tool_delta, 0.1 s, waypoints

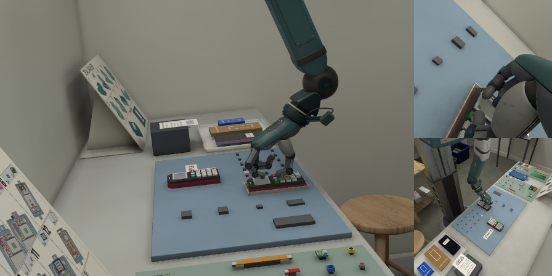R 102 410 1112, -5 100 -3, -100 -5 -7, 12, tips 17 28 106, 18 66 108, 6 44 74. Camera 1249, -2 26 96, 100 9 0

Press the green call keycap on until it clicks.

R500506515496498496499t500499500i500500500m501500500
